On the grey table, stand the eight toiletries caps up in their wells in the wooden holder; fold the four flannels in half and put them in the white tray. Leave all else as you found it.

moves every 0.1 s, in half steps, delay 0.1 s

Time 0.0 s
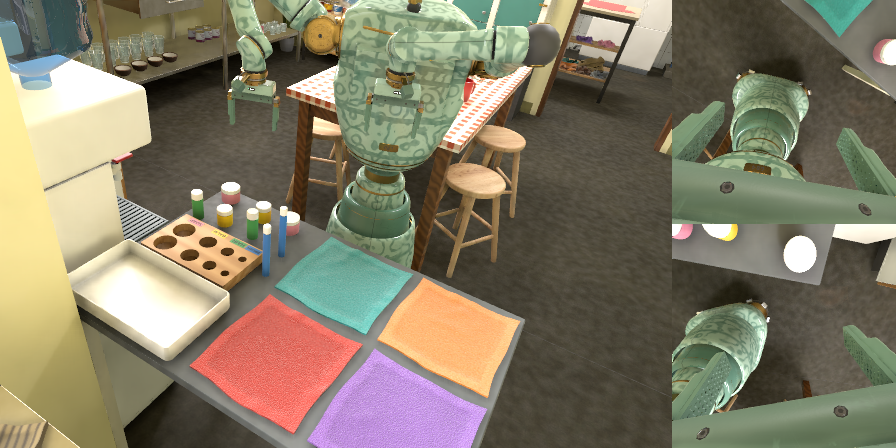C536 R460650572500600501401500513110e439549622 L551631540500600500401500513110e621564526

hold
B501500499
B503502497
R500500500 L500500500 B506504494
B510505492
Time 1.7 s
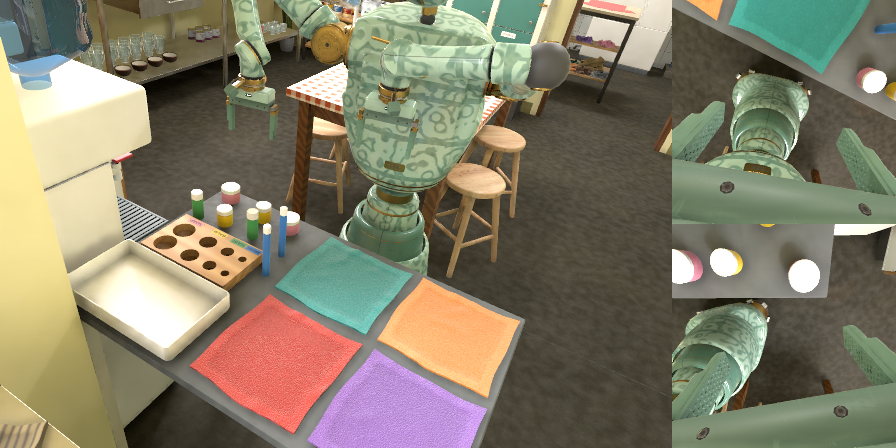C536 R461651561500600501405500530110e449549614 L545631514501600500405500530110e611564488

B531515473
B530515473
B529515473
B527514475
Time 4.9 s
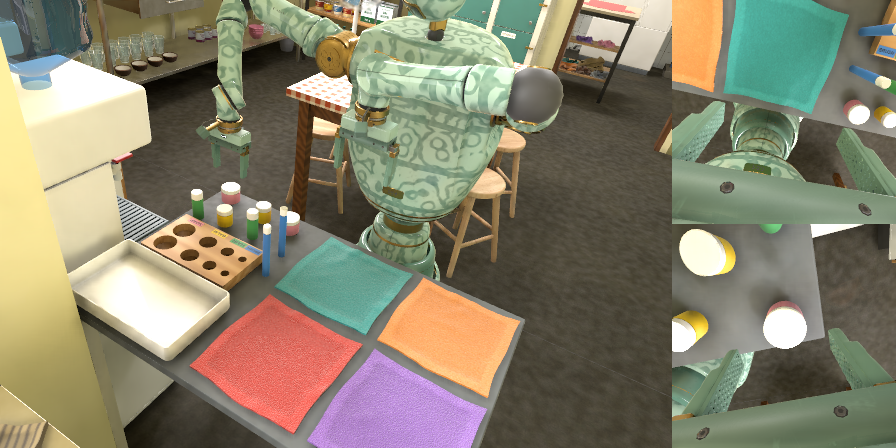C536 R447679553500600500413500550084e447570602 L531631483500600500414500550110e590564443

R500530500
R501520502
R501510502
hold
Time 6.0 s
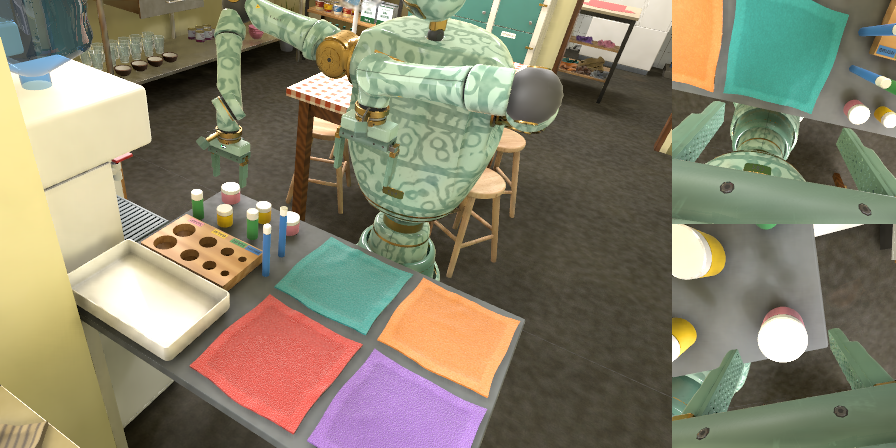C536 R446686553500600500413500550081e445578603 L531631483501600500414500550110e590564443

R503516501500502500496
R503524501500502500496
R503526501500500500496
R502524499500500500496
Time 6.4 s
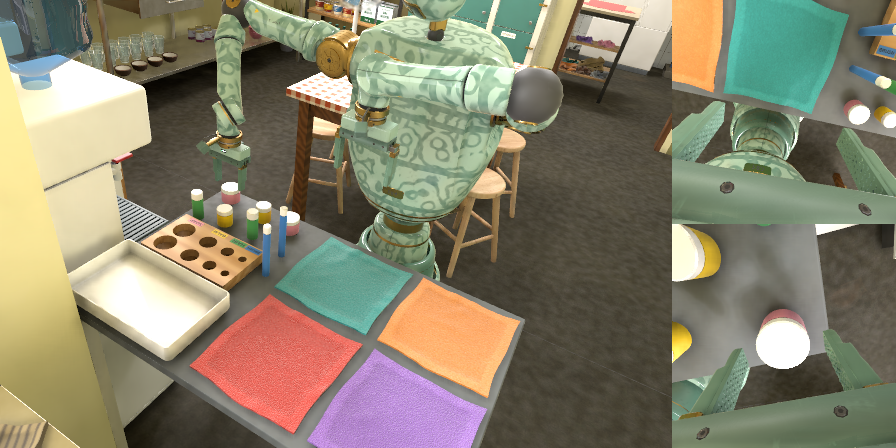C536 R446689553500600500414500550074e445583603 L531631483501600500414500550110e590564443

R502520499500500500496
R501514502500500500496
R501510502
hold
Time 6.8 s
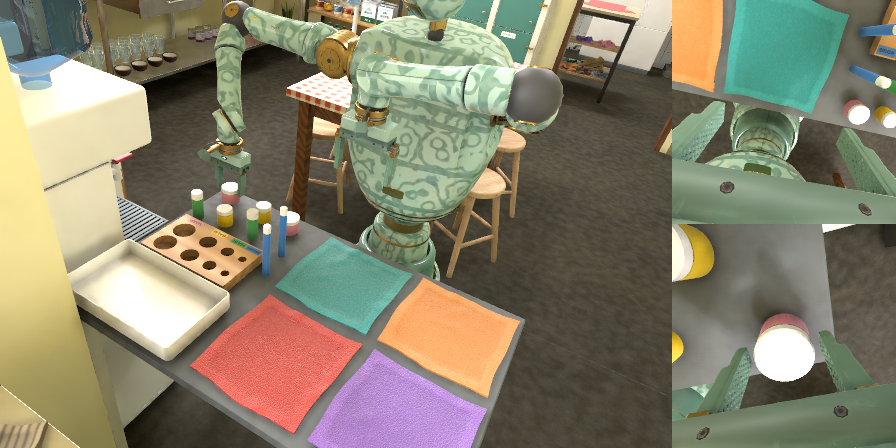C536 R447694553500600500413500550066e444588604 L531631483501600500414500550110e590564443

hold
hold
R500498500500500500496
hold
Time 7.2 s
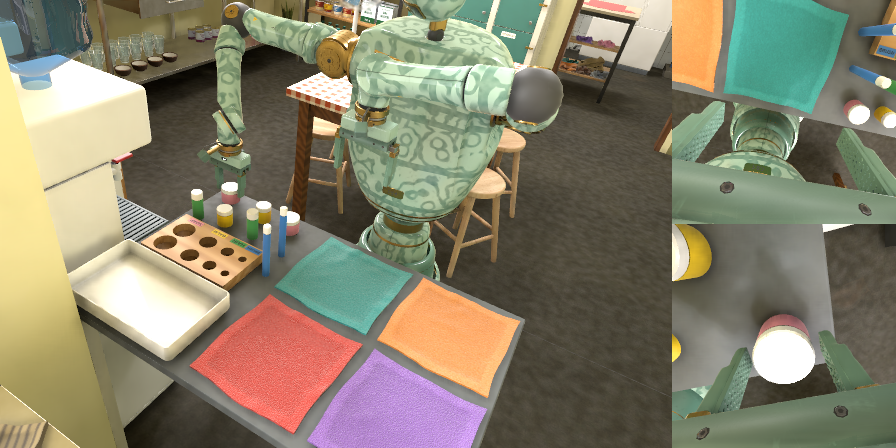C536 R447695553500600500414500550066e444588604 L531631483501600500414500550110e590564443

R500500500500500500496
hold
R502500499500500500496
hold
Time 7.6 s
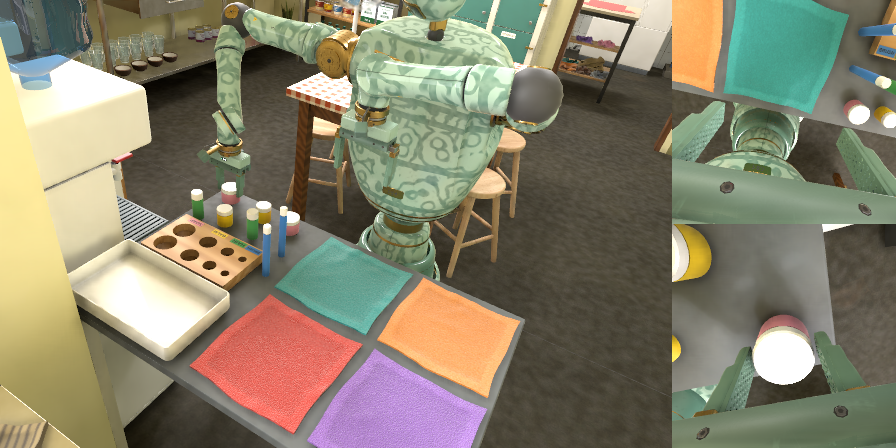C536 R446695553500600500414500550058e444589604 L531631483501600500414500550110e590564443

R501498502500500500496
hold
R500498500500500500496
hold
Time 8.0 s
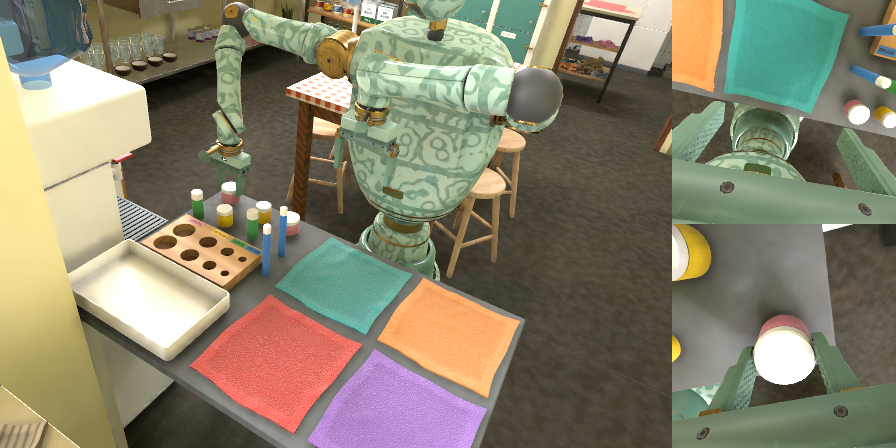C536 R446695553500600500414500550053e444588604 L531631483501600500414500550110e590564443

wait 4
R503498501
hold
hold
hold
R500486500
R500474500
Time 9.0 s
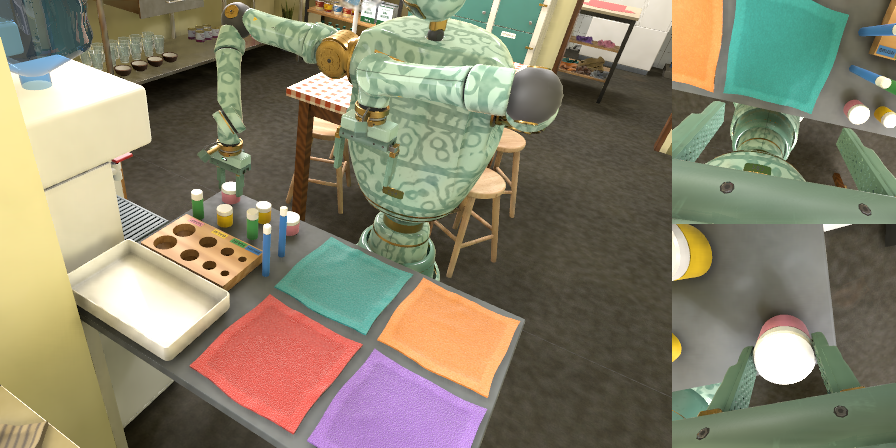C536 R447695553500600500414500550053e444588604 L531631483501600500414500550110e590564443

R500460500
R502446499
R501432497
R498424494
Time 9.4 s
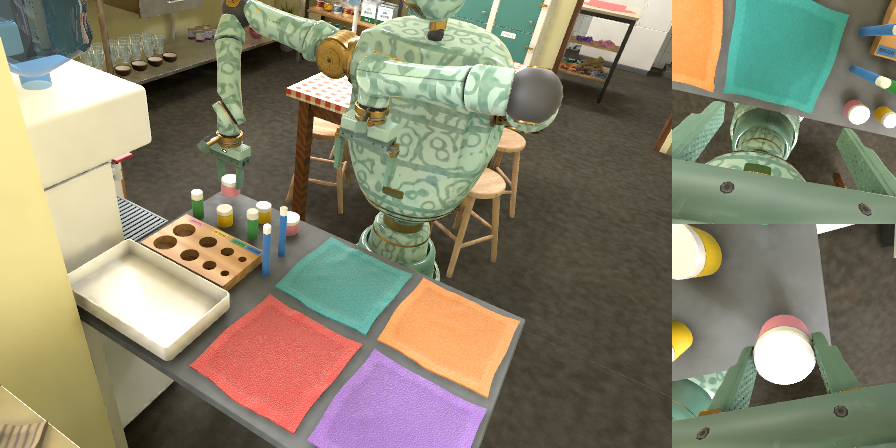C536 R447687553500600500414500550053e445579603 L531631483501600500414500550110e590564443

R492424484500498500500e519440499
R486430469
R478446453
R473466438
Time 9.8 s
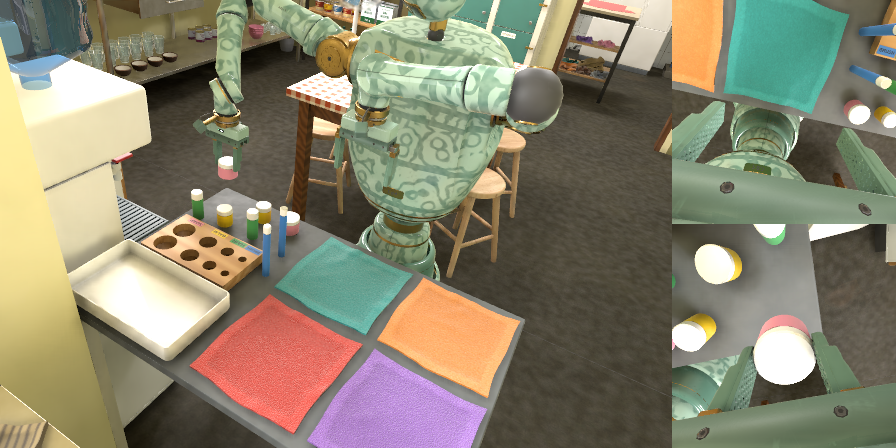C536 R445671550500600500413500550053e449567602 L531631483501600500414500550110e590564443

R470484430
R467494429
R467498433498502501500
R468498442
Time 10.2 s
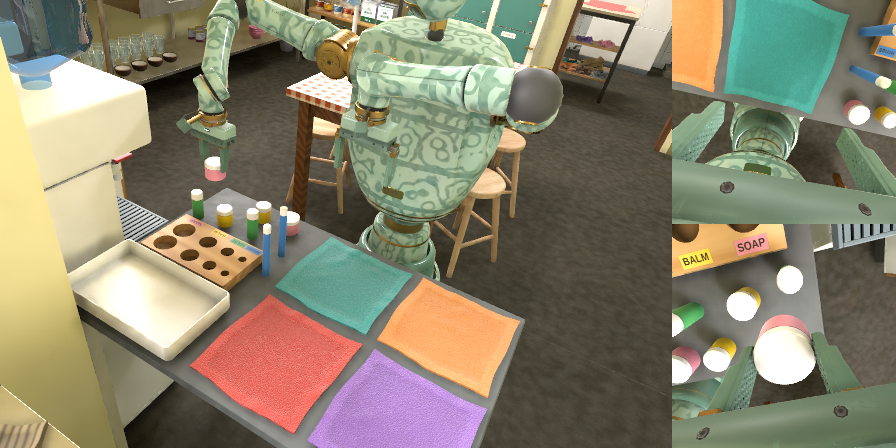C536 R440667537500600501413500549053e444577598 L531631483501600500414500550110e590564443

R468498437
R469498428
R469498422
R467498423
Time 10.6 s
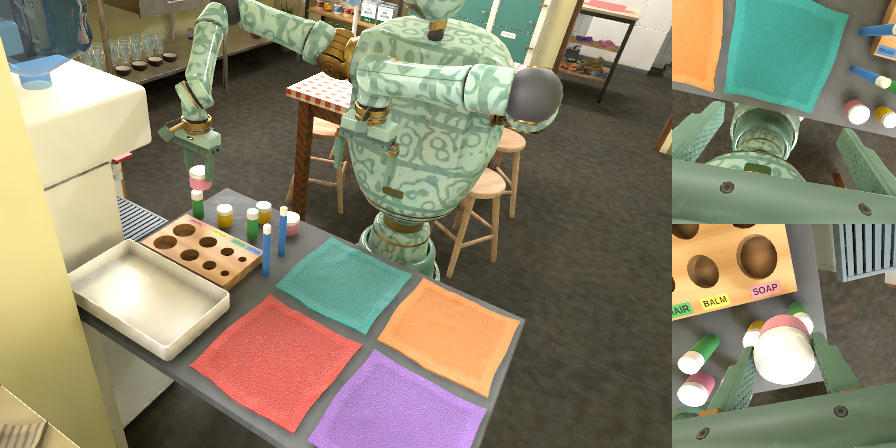C536 R432667522500600501413500550053e440575583 L531631483501600500414500550110e590564443

R465498423
R466498425
R465502423
R466508425
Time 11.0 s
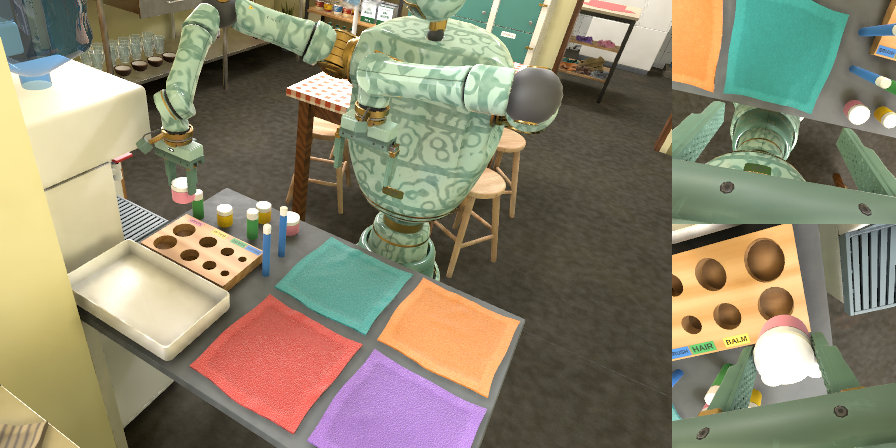C536 R425667506500600501413500550053e439573564 L531631483501600500414500550110e590564443

R470524434
R475546450
R483558466
R492558484
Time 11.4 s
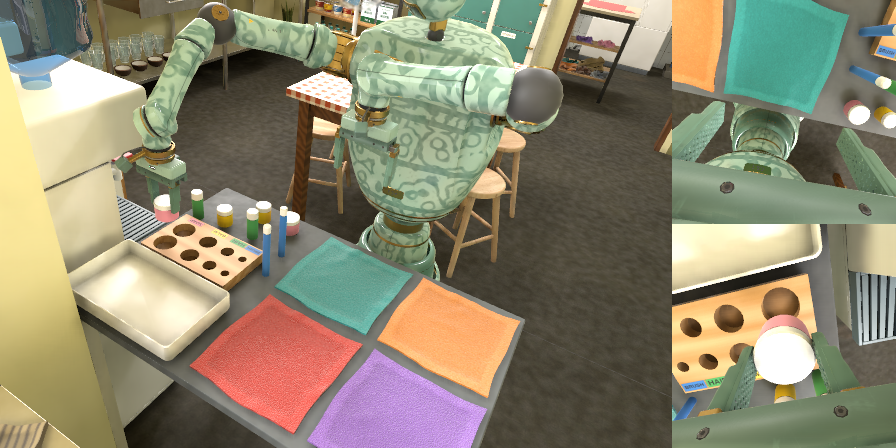C536 R419672492501600501413500550053e441579548 L531631483501600500414500550110e590564443

R499548496e506522475
R500536500e510506469
R498520501e509498473
hold
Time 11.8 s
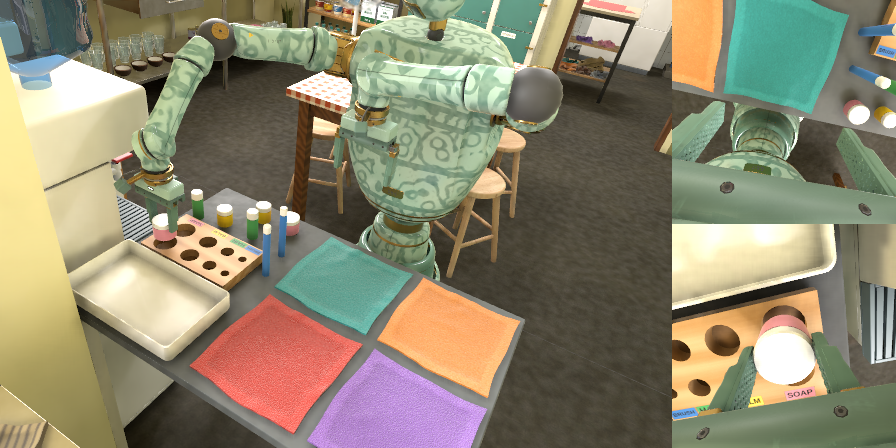C536 R418683489500600500413500550053e442585542 L531631483501600500414500550110e590564443

R500500500
hold
hold
R500500500
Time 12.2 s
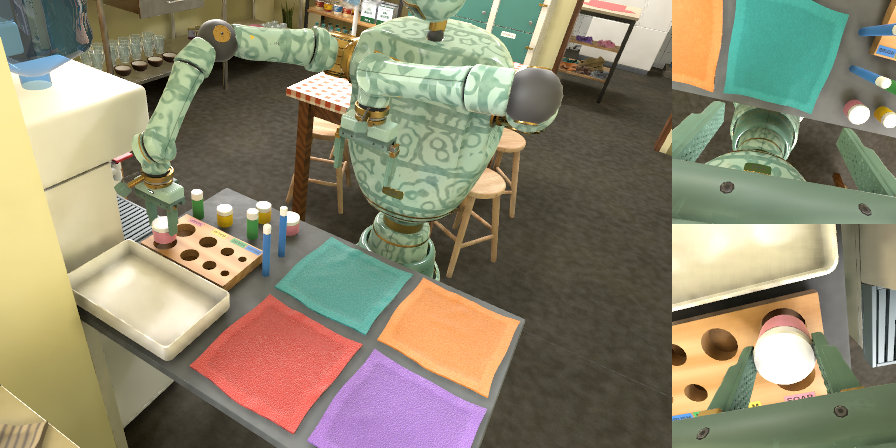C536 R418685489500600500413500550053e443584540 L531631483501600500414500550110e590564443

R500504500e505498490
R502508499e508498480
R501510497e509498479
R502510499e509498479
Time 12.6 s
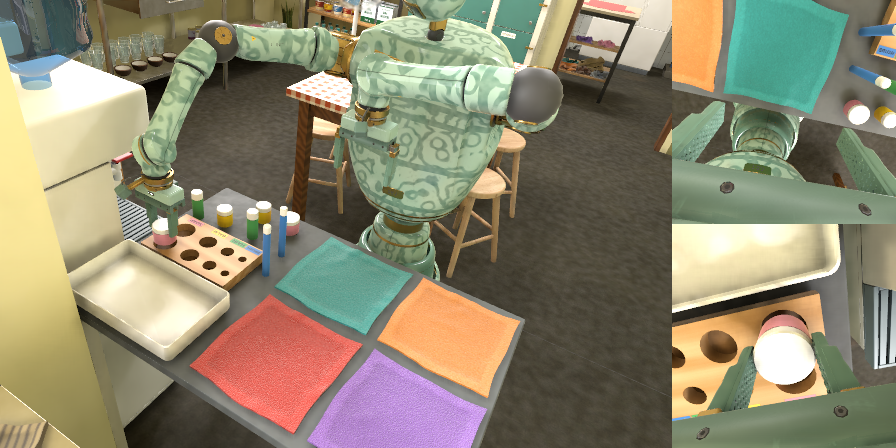C536 R418686489500600500413500550053e444584538 L531631483501600500414500550110e590564443

R502508499e511496477
R500506500e508498482
R500504500e505500490
R501502502e501500497
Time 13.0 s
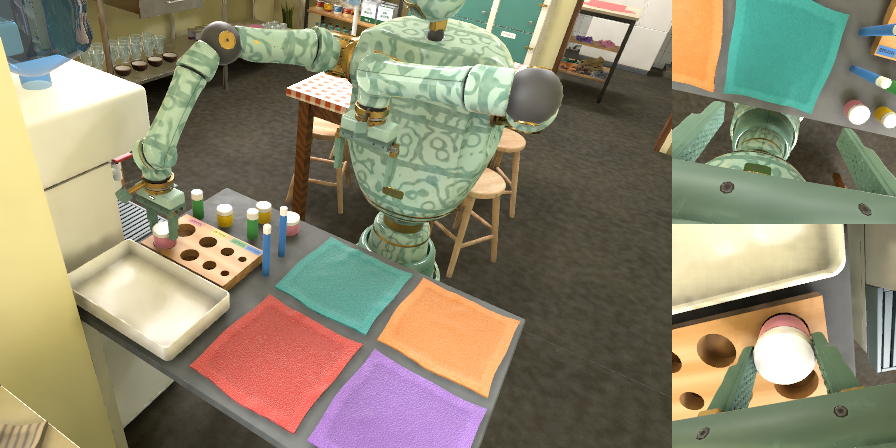C536 R418688489500600500413500550053e446584534 L531631483501600500414500550110e590564443

hold
hold
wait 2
R500498500
hold
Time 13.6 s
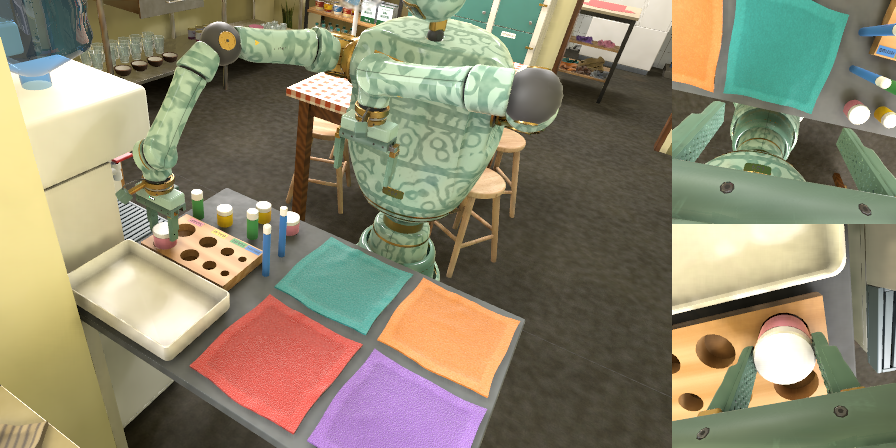C536 R418689489500600500413500550053e446584533 L531631483501600500414500550110e590564443

R500496500
hold
R500498500
hold
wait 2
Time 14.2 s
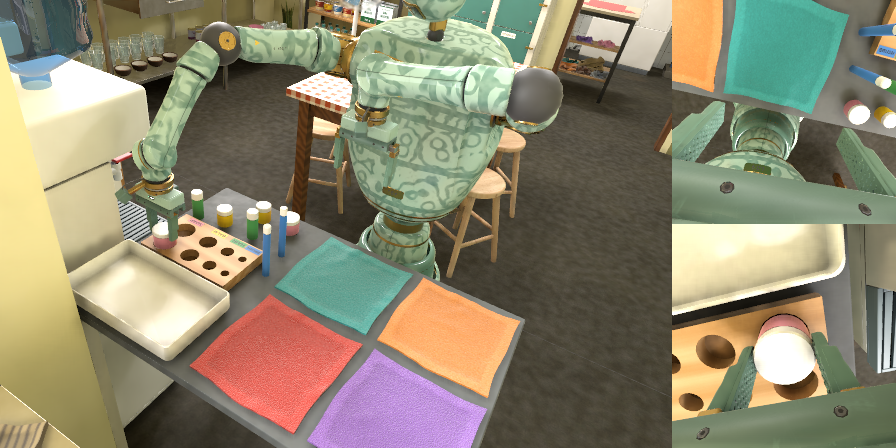C536 R417688489500600500413500550053e446584533 L531631483501600500414500550110e590564443

hold
R500500500 L501500502
R500502500 L501502502
R500504500 L500504500
R502504499e495506504 L502506499e500502500
R503506501e492510507 L503508501
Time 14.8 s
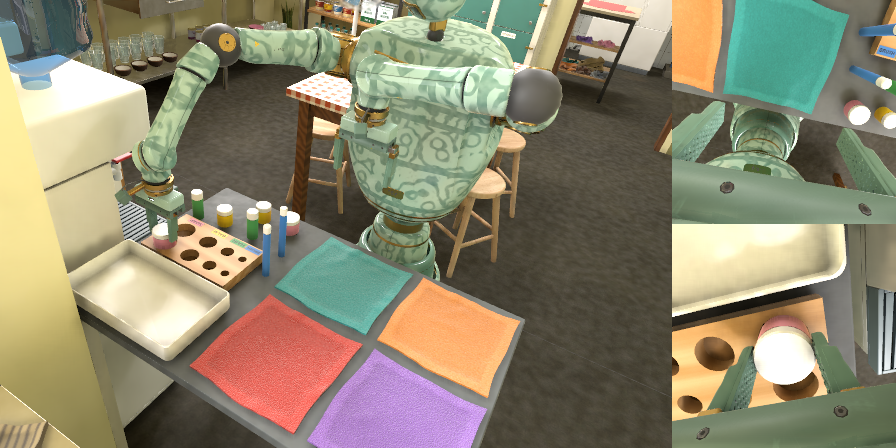C536 R417689489500600500413500550053e446585533 L531632483501600500414500550110e590564443

R501506502e491512510 L500508500
R500506500e493512509 L501506502
R501508502e494512507 L501508502
R501508502e492514507 L500508500
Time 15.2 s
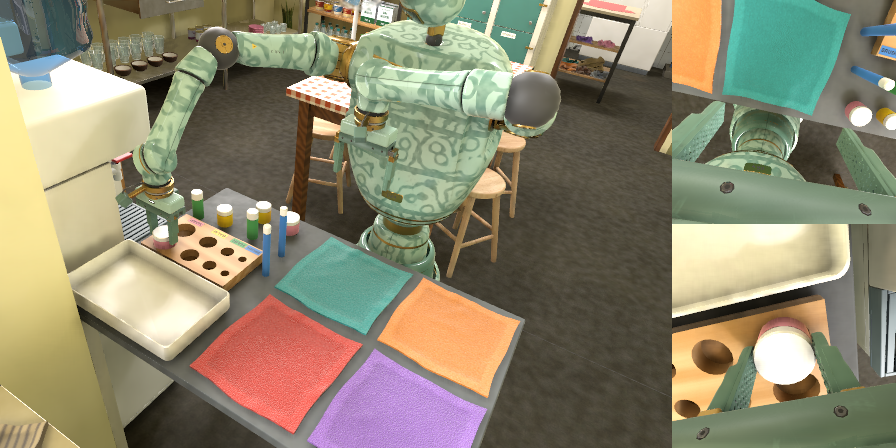C536 R418691489500600500413500550053e444587535 L531634483501600500414500550110e590566443

R500506500e495510508 L500508500
R501508502e494512507 L501508502
R500506500e494512507 L503506501
R500504500 L503506501
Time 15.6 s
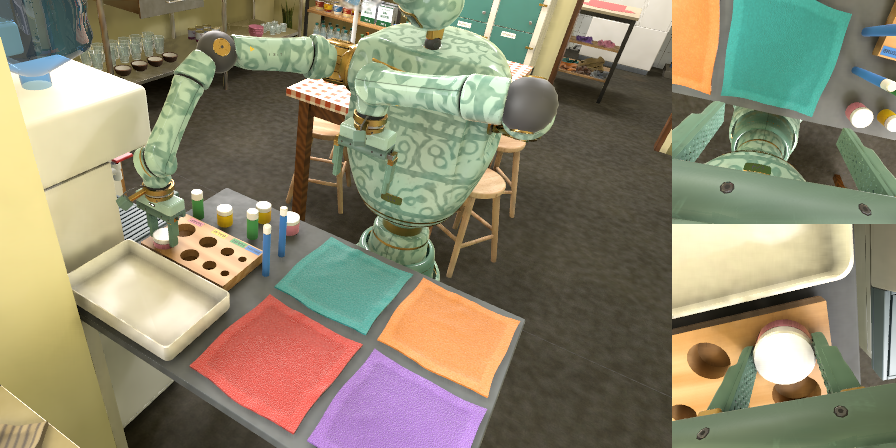C536 R417693489500600500413500550053e443590536 L531636483501600500414500550110e589568442

R500498500 L500498500
hold
L501498502
hold
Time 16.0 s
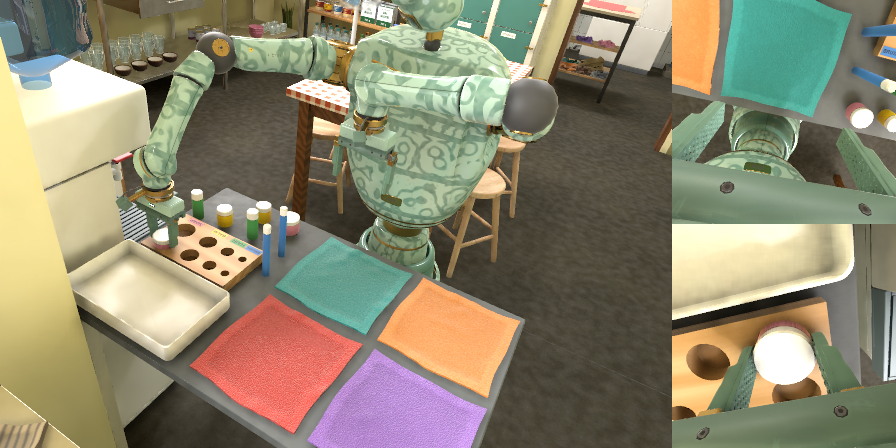C536 R417693489500600500413500550053e443591537 L531636483501600500414500550110e589568442

hold
R501500502500500500513
hold
hold
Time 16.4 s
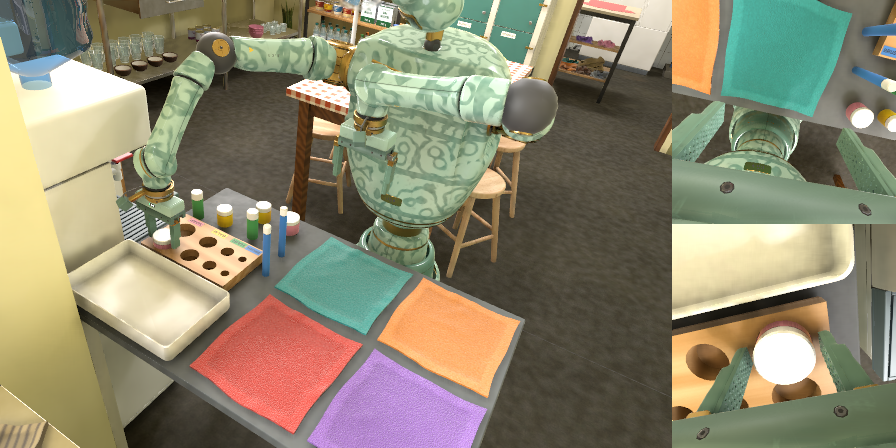C536 R417694489500600500413500550065e443591537 L531636483501600500414500550110e589568442

hold
R502498499
R502488499
R501476502
R501462504e494480519
R501450502e492478531
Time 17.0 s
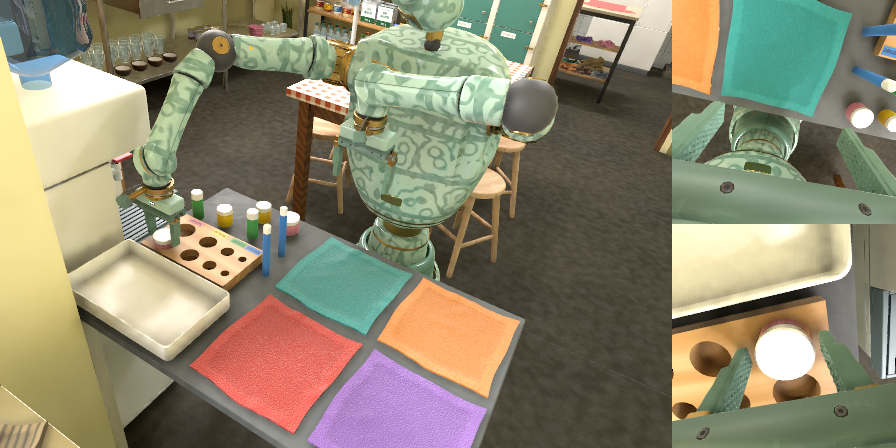C536 R417691489500600500413500550066e443589538 L531636483501600500414500550110e589568442

R505436507e490472538
R509426512
R513420519
R516424526
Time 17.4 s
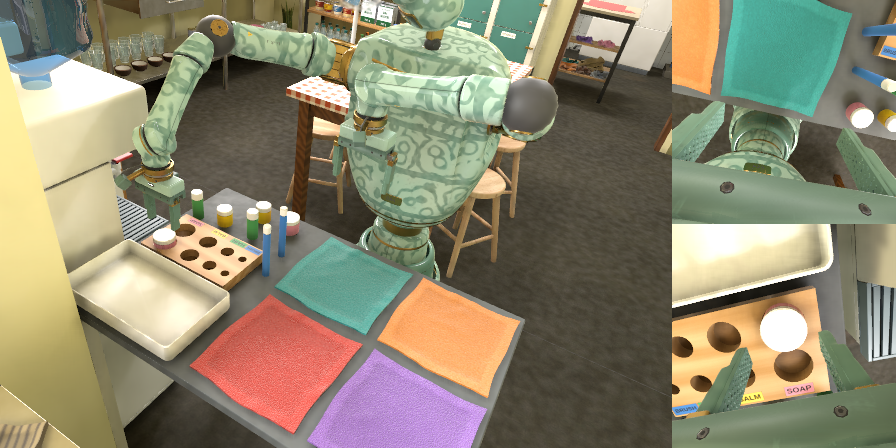C536 R418678490500600500413500550066e441582545 L531636483501600500413500550110e589568442

R516434526
R516444526
R514458520
R509470514
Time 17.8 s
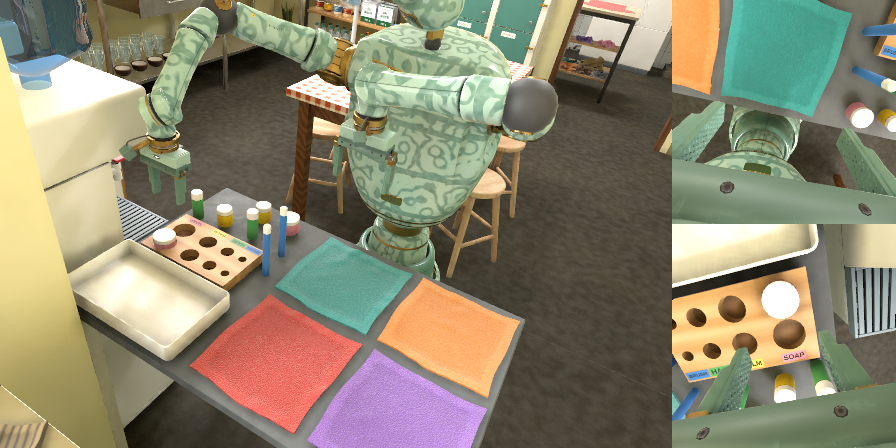C536 R421665495499600500413500550066e442572555 L531636483501600500414500550110e589568442

R505484509
R501494504
hold
hold
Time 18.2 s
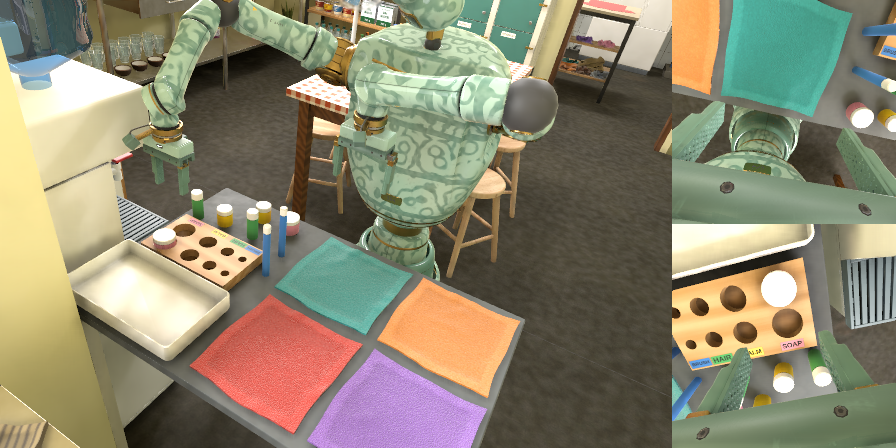C536 R422660497500600500413500550066e442570558 L531636483501600500414500550110e589568442

hold
R500498504
R494494513501502502500
R487490524501504504500
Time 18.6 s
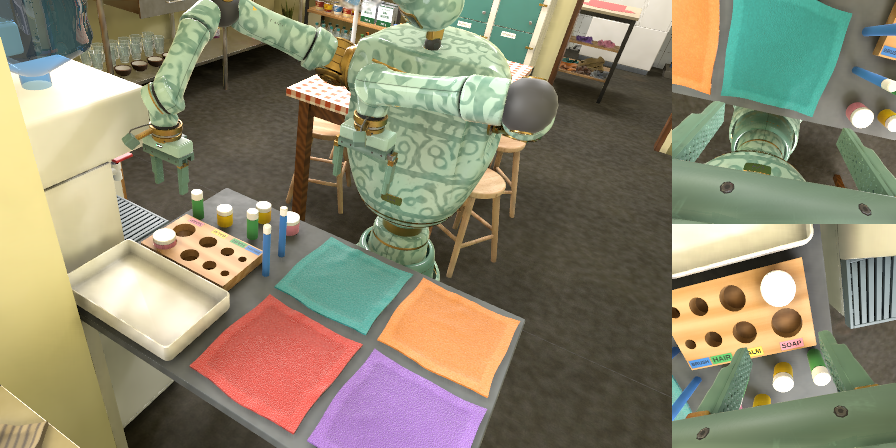C536 R422660498500600500413500550066e442570558 L531636483501600500414500550110e589568442

R480484537503506503500
R473480553504510505500
R470480562504514505500
R472480574505514507500
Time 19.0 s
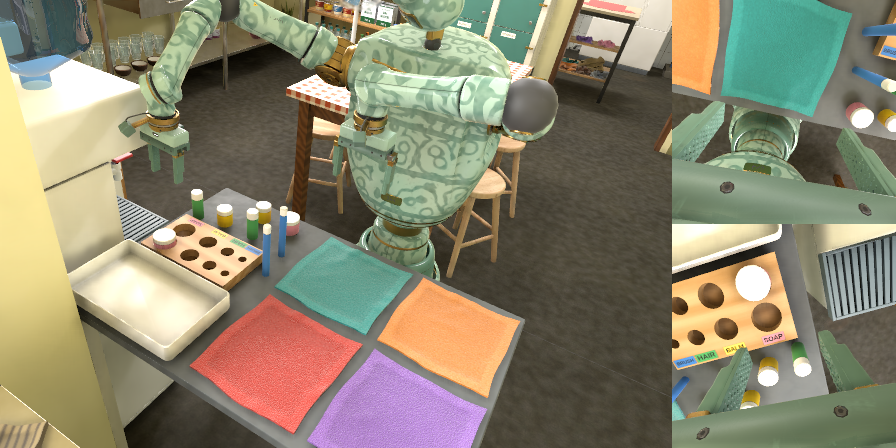C536 R417656507496600502417496555066e442568564 L531636483501600500414500550110e589568442

R475482584506516504500
R482488590506518504500
R491496591505518502500
R500504587506516498500
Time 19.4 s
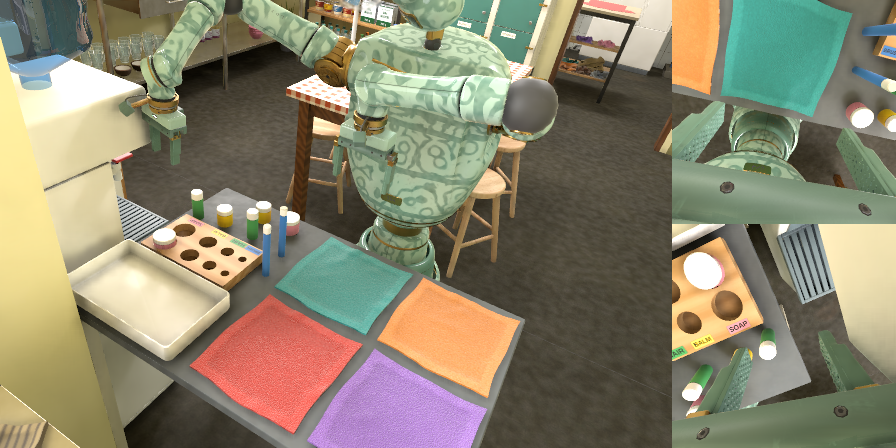C536 R413653523494600505423492564066e443567579 L531636483501600500413500550110e589568442

R501518596502518495500e508532580
R508532597497520491500e507550589
R495502510495502498500 B500500501
R496502508497500499500 B500500500
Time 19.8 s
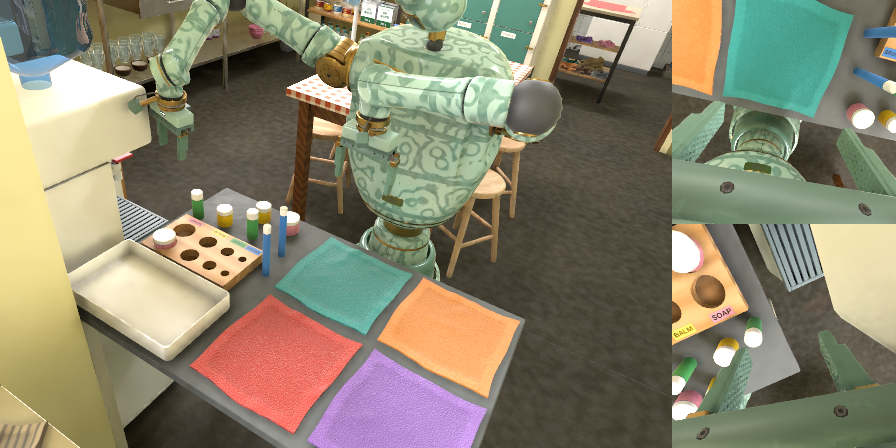C536 R415653529490599513424484563066e444566583 L532636482500600500413500550110e590568442

R498500501
R497500503494506496500
hold
R497500503
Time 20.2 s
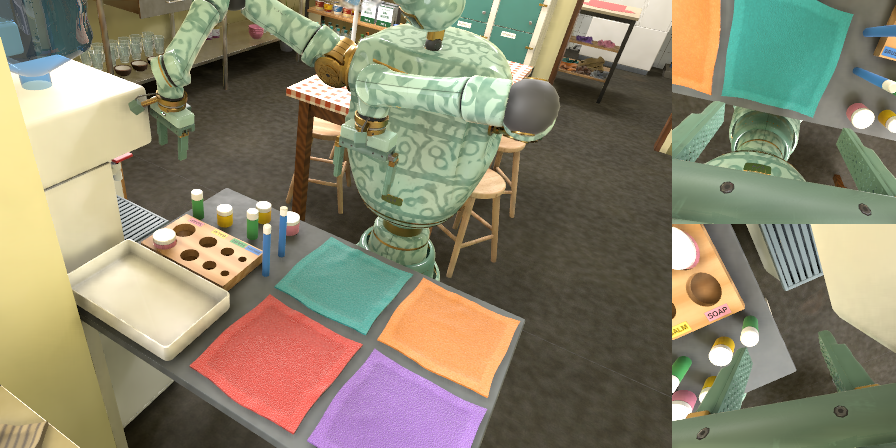C536 R415653530490599513423484561066e444565582 L531636482501600500413500550110e589568442

R504500499
R514500491
R524500478
R535498472
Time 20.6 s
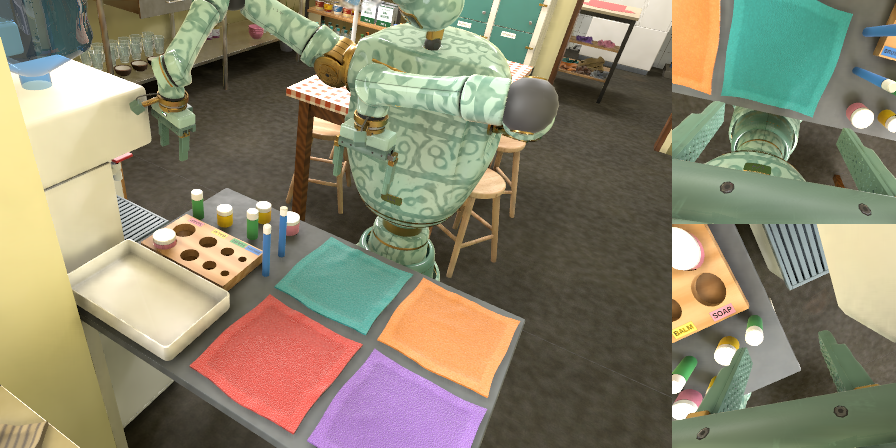C536 R417653528491599512424486563066e444565582 L531636483501600500413501550110e590568442

R548500469497500499500
R559504474497496497500
R563512485492492495500
R566514495488488491500
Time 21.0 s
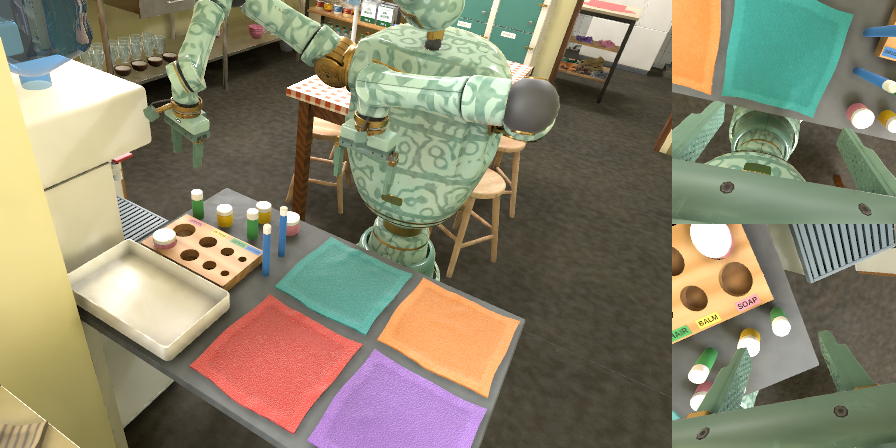C536 R427654522492599510422488562066e445562578 L531636483501600500413500550110e590568442

R566516501488488490500
R565520502488488490500
R558530502490488491500
R550538503491490493500
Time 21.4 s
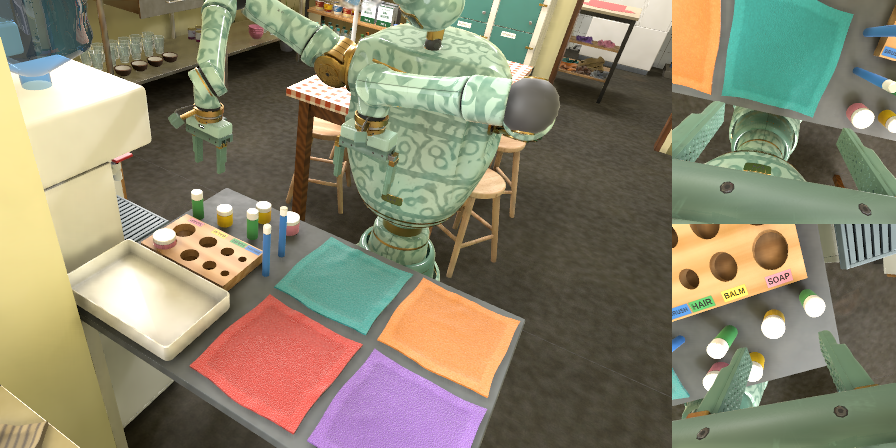C536 R440658522498600501417498556066e445565583 L531636483501600500413500550110e590568442

R531542503e488532507
R516540503e488528496
R506532500
R502522499
